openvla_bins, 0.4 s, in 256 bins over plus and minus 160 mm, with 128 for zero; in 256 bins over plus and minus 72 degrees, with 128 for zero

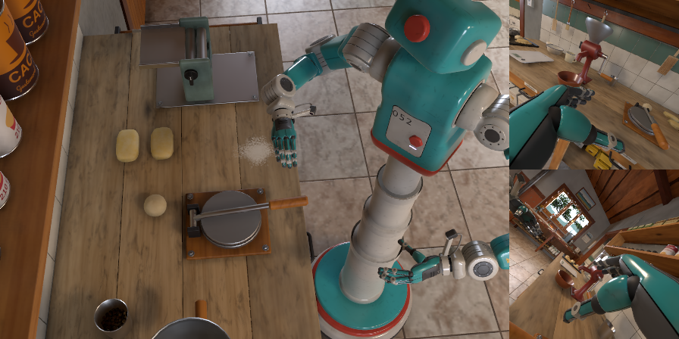R 81 -21 1201, 15 97 21, -4 22 -98, 63, tips 10 -8 81, 14 69 82, 3 70 83, -8 70 80, -19 69 68. L 274 174 1122, -77 -35 54, 60 -69 41, 63, tips 10 8 81, 14 -69 82, 3 -70 83, -8 -70 80, -19 -69 68. Camera 1221, -2 -54 -84

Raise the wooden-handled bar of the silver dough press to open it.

128 144 152 128 128 128 255 128 128 128 128 128 128 128 128 128 128 128 128 128 128 128 128 144 152 128 128 128 255 128 128 128 128 128 128 128 128 128 128 128 128 128 128 128
